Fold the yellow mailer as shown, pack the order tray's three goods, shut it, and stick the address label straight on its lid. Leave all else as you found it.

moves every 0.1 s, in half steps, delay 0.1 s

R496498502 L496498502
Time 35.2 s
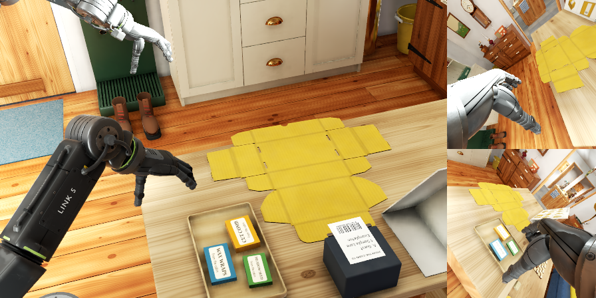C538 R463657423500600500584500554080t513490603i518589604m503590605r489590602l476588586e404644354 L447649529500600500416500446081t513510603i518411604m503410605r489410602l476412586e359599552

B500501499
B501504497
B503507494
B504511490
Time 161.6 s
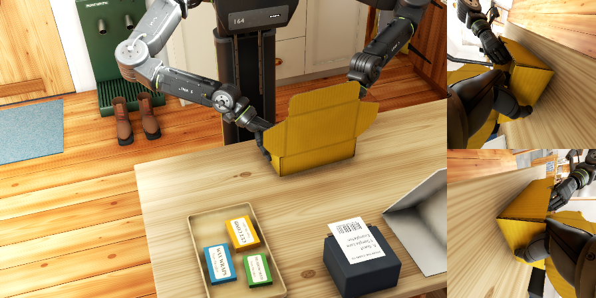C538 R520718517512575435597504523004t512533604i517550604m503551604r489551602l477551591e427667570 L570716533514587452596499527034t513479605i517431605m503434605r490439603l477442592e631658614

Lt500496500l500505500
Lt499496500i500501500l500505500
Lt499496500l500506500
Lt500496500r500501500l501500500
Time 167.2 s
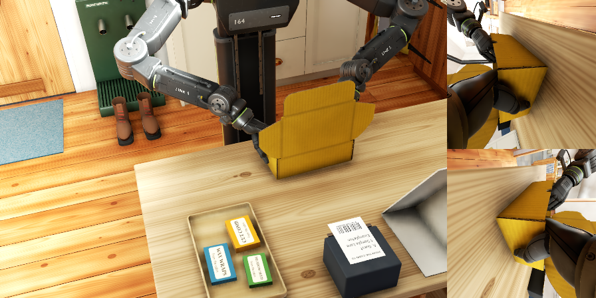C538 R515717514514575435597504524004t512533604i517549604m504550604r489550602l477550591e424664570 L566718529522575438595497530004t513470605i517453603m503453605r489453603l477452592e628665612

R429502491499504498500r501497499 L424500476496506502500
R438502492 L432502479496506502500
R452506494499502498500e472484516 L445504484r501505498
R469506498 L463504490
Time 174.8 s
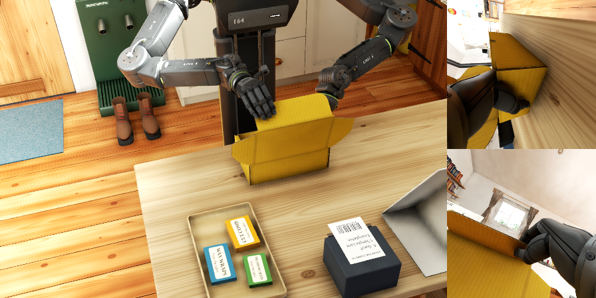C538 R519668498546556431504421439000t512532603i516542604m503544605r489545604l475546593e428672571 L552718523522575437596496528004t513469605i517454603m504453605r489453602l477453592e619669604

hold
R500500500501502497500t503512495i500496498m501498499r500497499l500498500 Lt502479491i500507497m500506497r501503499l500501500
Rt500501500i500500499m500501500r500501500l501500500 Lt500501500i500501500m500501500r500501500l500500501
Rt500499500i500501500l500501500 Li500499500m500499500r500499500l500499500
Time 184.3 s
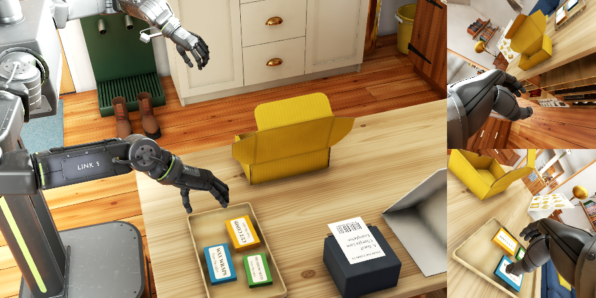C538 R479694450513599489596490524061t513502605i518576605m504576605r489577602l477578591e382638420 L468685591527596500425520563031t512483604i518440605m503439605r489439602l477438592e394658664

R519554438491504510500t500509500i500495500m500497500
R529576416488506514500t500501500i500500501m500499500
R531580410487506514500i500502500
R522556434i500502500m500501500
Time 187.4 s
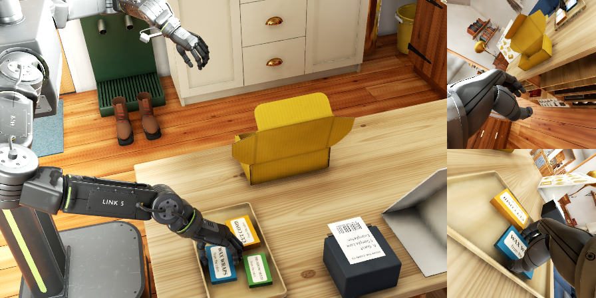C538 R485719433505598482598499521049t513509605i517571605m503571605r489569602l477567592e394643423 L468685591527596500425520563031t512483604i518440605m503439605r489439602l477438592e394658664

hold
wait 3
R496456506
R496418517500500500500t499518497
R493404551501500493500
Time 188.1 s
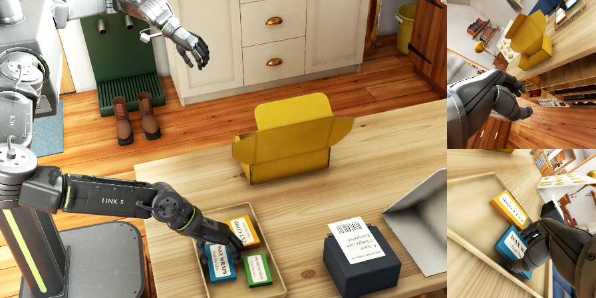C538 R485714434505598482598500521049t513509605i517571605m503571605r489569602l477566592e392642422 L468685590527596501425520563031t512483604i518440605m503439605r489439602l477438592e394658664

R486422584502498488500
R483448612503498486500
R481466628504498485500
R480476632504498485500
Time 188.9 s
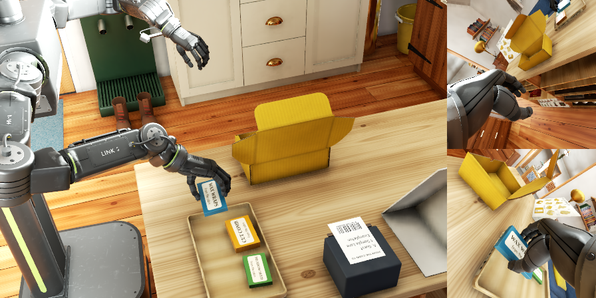C538 R480701473518597484597486522049t512509604i517571605m503571605r489569602l477566592e397643423 L468685591527596500425520563031t512483604i518440605m503439605r489439602l477438592e394658664

R477488634e585524531
R479486633501500497500
R487486632
R513486623
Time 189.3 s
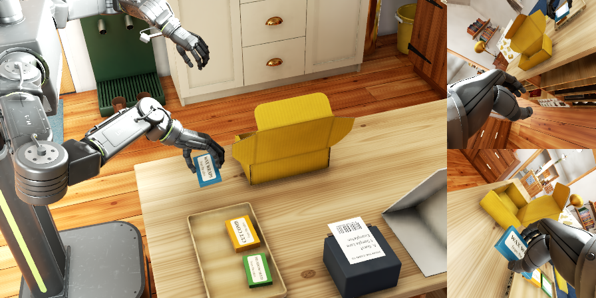C538 R477699495520597485596484522049t512509604i517571605m503571605r489569602l477566592e412647430 L468685591527596501425520563031t512483604i518440605m503439605r489439602l477438592e394658664

R545488609499498503500
R582490585500496504500
R607494563499496507500
R622494546499498507500e573498575
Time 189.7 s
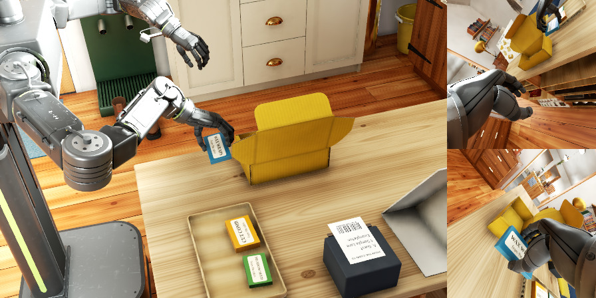C538 R488697511517597484596487523049t512509604i517571605m503571605r489569602l477566592e428651442 L468685591527596500425520563031t512483604i518440605m503439605r489439602l477438592e394658664

R628494539499498507500
R629492536499498507500
R623492532499498507500
R586494522
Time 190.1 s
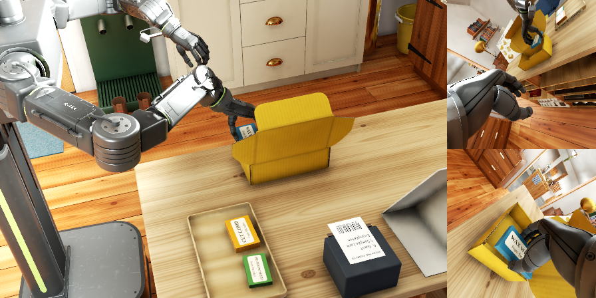C538 R509697518511598483597493524049t512509604i517571605m503571605r489569602l477566592e440650456 L468685591527596500425520563031t512483604i518440605m503439605r489439602l477438592e394658664

R546496511
hold
hold
hold
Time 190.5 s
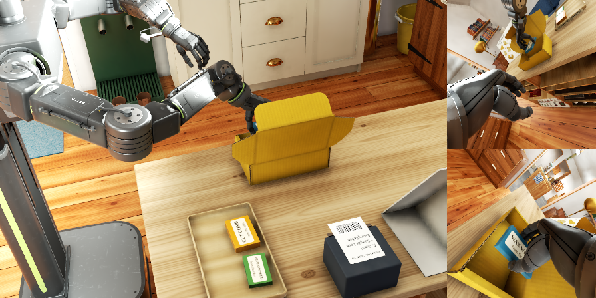C538 R515697519511598483597493524049t512509604i517571605m503571605r489569602l477566592e442650460 L468685591527596500425521563031t512483604i518440605m503439605r489439602l477438592e394658665

R499498498
hold
hold
R498498496
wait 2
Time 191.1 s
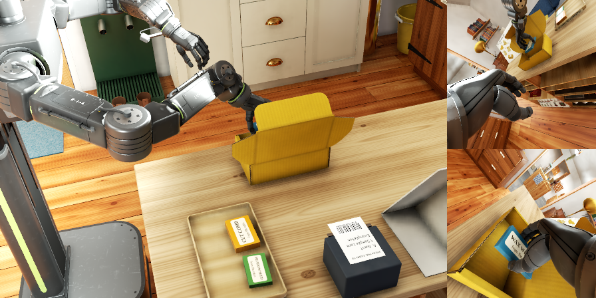C538 R515696519511598483597493524049t512509604i517571605m503571605r489569602l477566592e442650460 L468685591527596500425521563031t512483604i518440605m503439605r489439602l477438592e394658664

hold
hold
R509526496498498505500
R519556494498498510500
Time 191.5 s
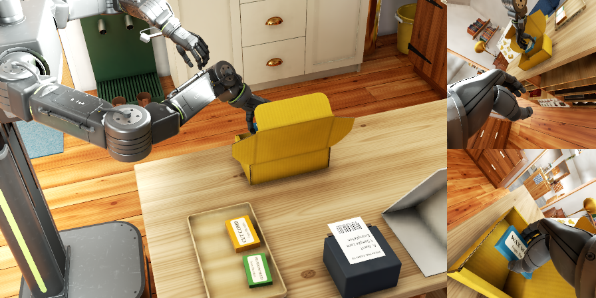C538 R516697519511598483597494525049t512509604i517571605m503571605r489569602l477566592e442651460 L468685591527596500425521563031t512483604i518440605m503439605r489439602l477438592e394658664

R521578493496498510500e510522528
R517584493498500510500
R509580496
R501572497
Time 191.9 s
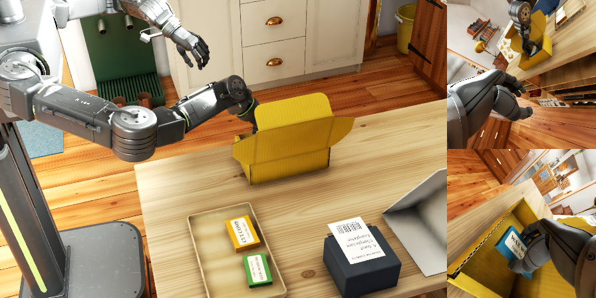C538 R519711518505598481597500525049t512509604i517571605m503571605r489569602l477566592e444655465 L468685591527596500425520563031t512483604i518440605m503439605r489439602l477438592e394658664

R497556499
R497540499
R498522501
hold
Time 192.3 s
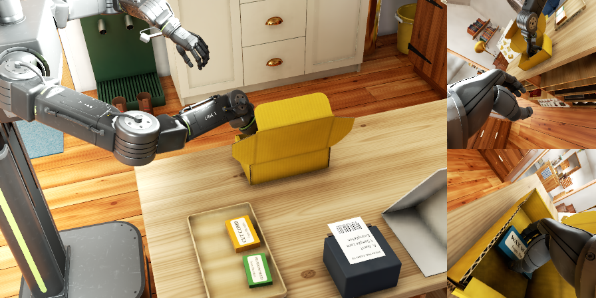C538 R519719518504598481597500525049t512509604i517571605m503571605r489569602l477566592e443659466 L468685591527596500425521563031t512483604i518440605m503439605r489439602l477438592e393658664

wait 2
Rt500514499i500492500m500495500
Rt500505500i500497500m500498500r500499500
Rt500499500i500501500m500501500r500501500l500501500
Rt500499500r500502500l500502500
Rt500499500i500502500m500502500r500502500l500503500
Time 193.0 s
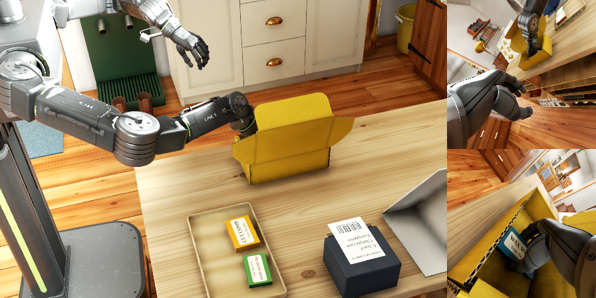C538 R519720518505598481597500525052t512506604i517572605m503572605r489569602l477567592e443659466 L468685591527596500425521563031t512483604i518440605m503439605r489439602l477438592e393658664

Rt500498500i500503500m500503500r500503500l500503500
Rt500494500i500506500m500506500r500507500l500506500
Ri500507500m500504500l500509499
Rt501497500i501506500
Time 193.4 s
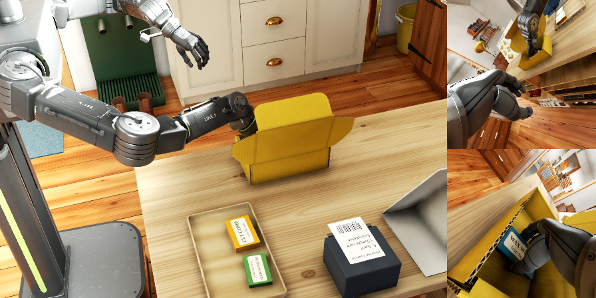C538 R519720518505598481597500525061t512502604i517576605m503576605r489575602l477573592e443659466 L468685591527596500425521563031t512483604i518440605m503439605r489439602l477438592e393658664

Rt501500500i501504500
hold
hold
R494452501501500497500i500499500
R486406502502500495500
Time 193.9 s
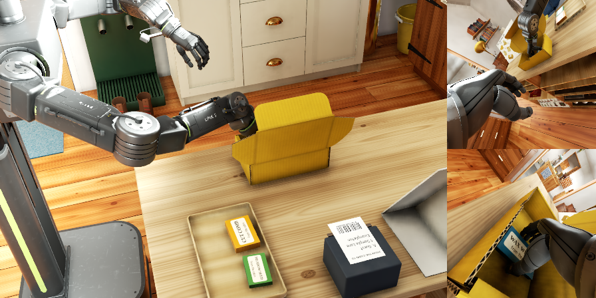C538 R519719518505598481597500525065t513501604i518581605m503577605r489577602l477578590e443658466 L468685591527596500425521563031t512483604i518440605m503439605r489439602l477438592e393658664

R468378501502502490500i500497500e488450457
R442382497503502486500e478454444
R411414486503502486500e463468429
R384448473503502486500e448484418
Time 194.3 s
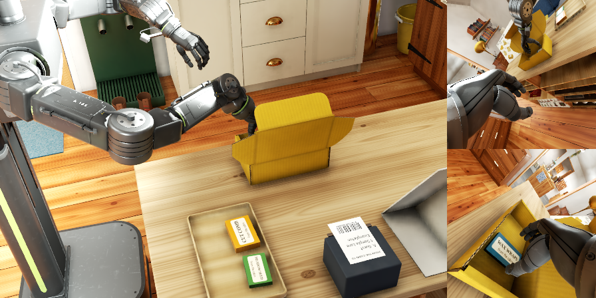C538 R513701518511598483597493524063t513501604i518578605m503577605r489577602l477578590e440651457 L468685591527596500425521563031t512483604i518440605m503439605r489439602l477438592e393658665

R368476465503502488500e438492416
R361492459503502488500e431498419
R362498452502502490500e425498421
R369502443503502492500e418492424
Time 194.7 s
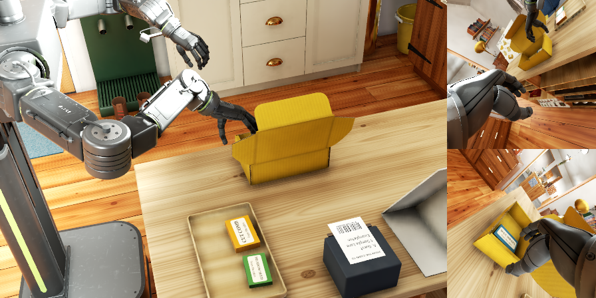C538 R492696512520597485596484523063t513501604i518578605m503577605r489577602l477578590e428650442 L468685591527596500425521563031t512483604i518440605m503439605r489439602l477438592e393658664

R400506419
R433512394500502500500
R472516373498502505500
R498520364498500510500
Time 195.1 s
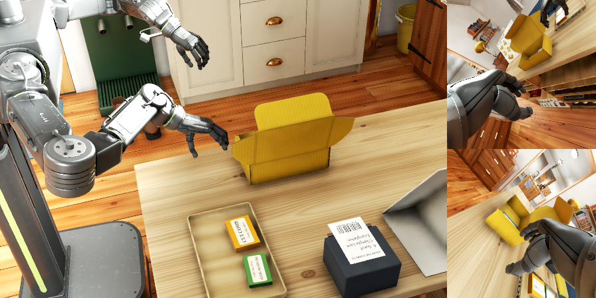C538 R478697501523596486596481522063t513501604i518578605m503577605r489577602l477578590e416648432 L468685591527596500425521563031t512483604i518440605m503439605r489439602l477438592e394658664

R522522364497500512500
R539524368497498512500
R555526374496496515500
R566528378496494515500
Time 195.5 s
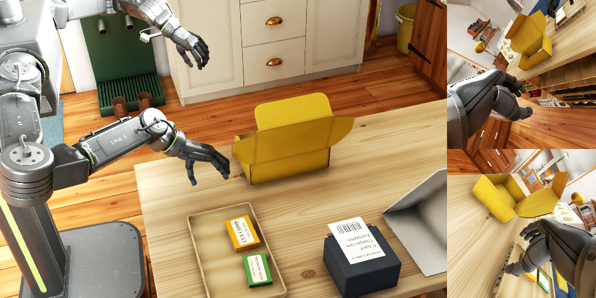C538 R481702475515597484597489523063t513501604i518578605m503577605r489577602l477578590e400644424 L468685591527596500425521563031t512483604i518440605m503439605r489439602l477438592e394658664

R573530382496494517500
R574530392496492515500
R553520425
R527510462
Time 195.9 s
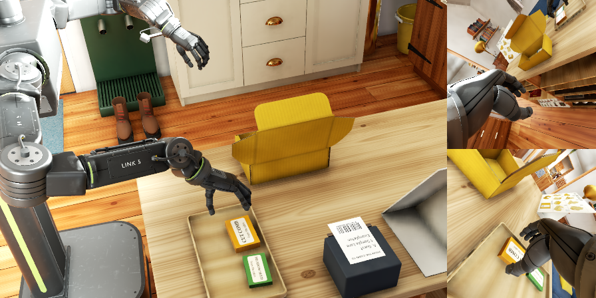C538 R493708456506598482596499528063t513501604i518578605m503577605r489577602l477578590e403645425 L468685591527596500425520563031t512483604i518440605m503439605r489439602l477438592e394658664

R508502488498500501500
R499498498
hold
hold
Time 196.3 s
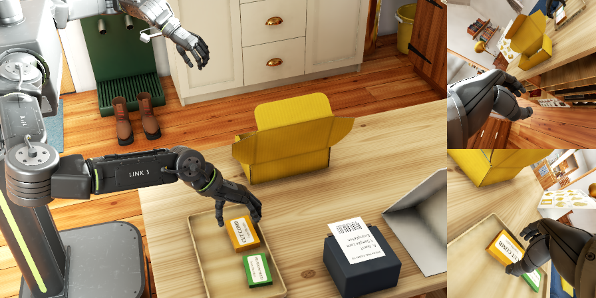C538 R495708452505598482596500528063t513501604i518578605m503577605r489577602l477578590e404646426 L468685591527596500425521563031t512483604i518440605m503439605r489439602l477438592e394658664

R502522504
R503544503
R503548503
R501538502
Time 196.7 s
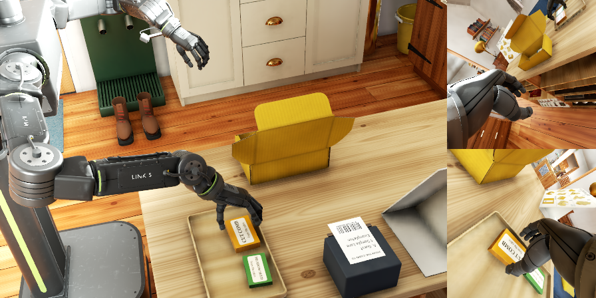C538 R496714453505598482596500528063t513501604i518578605m503577605r489577602l477578590e406647427 L468685591527596500425520563031t512483604i518440605m503439605r489439602l477438592e394658664

R496528502
R494522501
R494514501
hold
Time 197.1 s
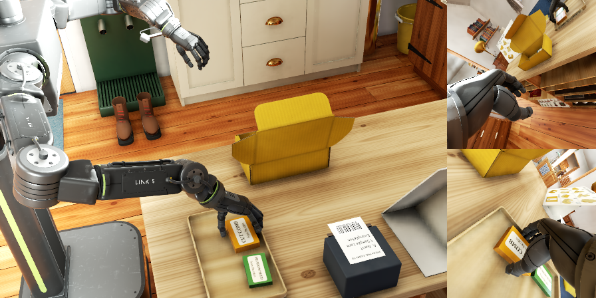C538 R496718453505598482596500528064t513501604i518578605m503578605r489577602l477578590e406648427 L468685591527596500425520563031t512483604i518440605m503439605r489439602l477438592e394658664

hold
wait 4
R497498503
hold
hold
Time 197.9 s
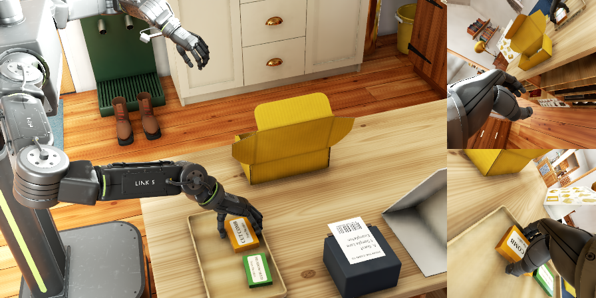C538 R496719453505598482596500528064t513501604i518578605m503578605r489578602l477578590e406648427 L468685591527596500425520563031t512483604i518440605m503439605r489439602l477438592e394658664

hold
Rt500503500i500497500m500497500r500497500l500498501
Rt500509500i500492500m500492500r500491500l500492501
Rt500505500i500497500m500495500r500495500
Rt500506500i500497500m500499500r500495500l499496500
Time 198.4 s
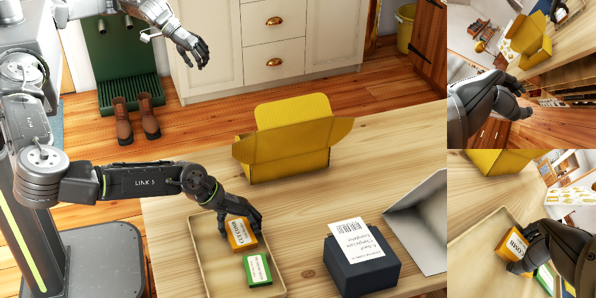C538 R496719453505598482596500528055t513505604i518573605m503573605r489572602l478571592e406648427 L468685591527596500425520563031t512483604i518440605m503439605r489439602l477438592e394658664

Rt500513499i500495500m500499499r501499500
Rt501520498i499491500m500497499r501498500
Rm500496500
Rt500519498i500489500m500493500r500497500l500498500
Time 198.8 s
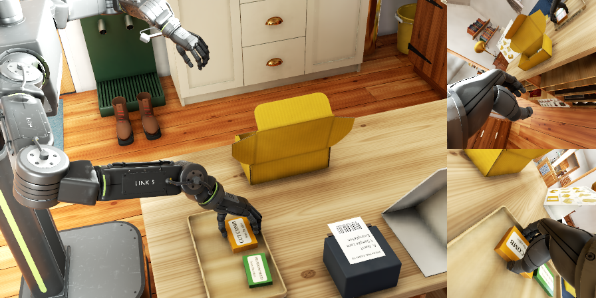C538 R496719453505598482596500528053t514507604i518573605m503574605r490573602l477571592e406648427 L468685591527596500425520563031t512483604i518440605m503439605r489439602l477438592e394658664

hold
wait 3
R495454504
R488416514
R468406538501502493500
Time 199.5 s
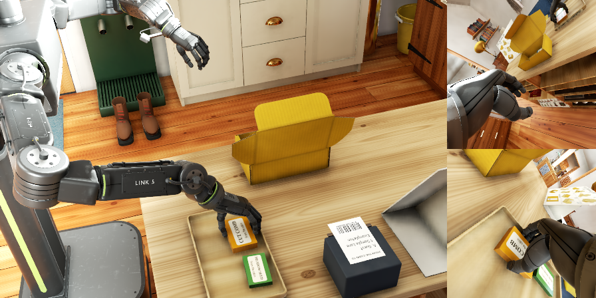C538 R496715453506598482596500528053t513507604i518573606m503573605r489573602l477569592e405647426 L468685590527596500425520563031t512483604i518440605m503439605r489439602l477438592e394658664

R446424567502504490500
R429452589503506486500
R424468602504508485500
R428480611504508485500
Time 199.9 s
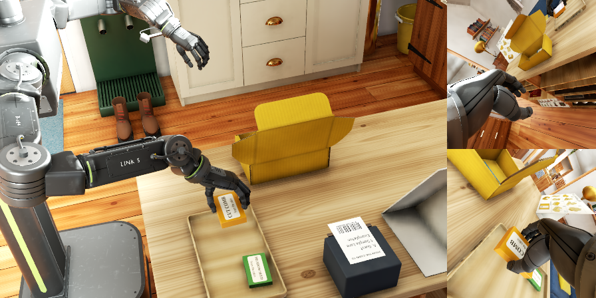C538 R487703464511598482596494526053t513507604i518573606m503573605r489573602l477569592e399644424 L468685591527596500425520563031t512483604i518440605m503439605r489439602l477438592e394658664

R437482616505506487500
R450482623504502490500e548510516
R465482628503502492500
R480482630502500495500t499519498
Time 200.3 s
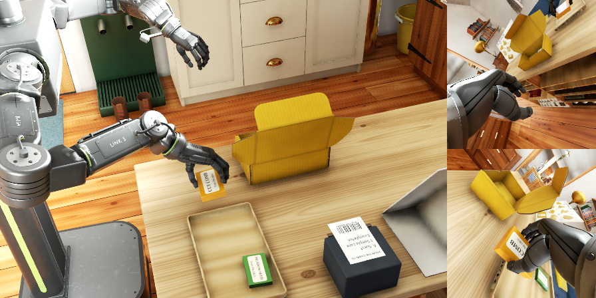C538 R478701484518597484597486522053t513507604i518573606m503573605r489573602l477569592e405646426 L468685591527596500425520563031t512483604i518440605m503439605r489439602l477438592e394658664

R492482629
R522484617
R556486600501498502500
R587488576500498504500e592506578
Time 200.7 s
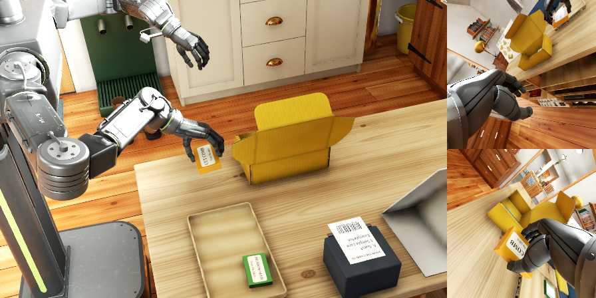C538 R479698504519597485596484522053t513507604i518572606m503573605r489573602l477569592e422650437 L468685591527596500425520563031t512483604i518440605m503439605r489439602l477438592e394658664

R609490558499498507500
R620492542499498507500
R624492536499498507500
R626492535499498507500
